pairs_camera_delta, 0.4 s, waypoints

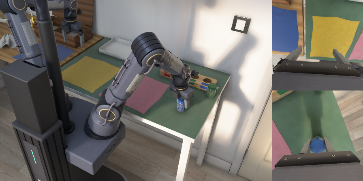R 229 60 1346, 18 66 73, 64 48 -60, 43. L -351 -276 1546, -2 79 61, 87 32 -38, 110. Base. Camera 912, 2 -79 -61

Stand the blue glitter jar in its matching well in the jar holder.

R: position x=+0 y=-9 z=-8 grip=-6 | base forward=+0 left=+0 turn_left=+0.0
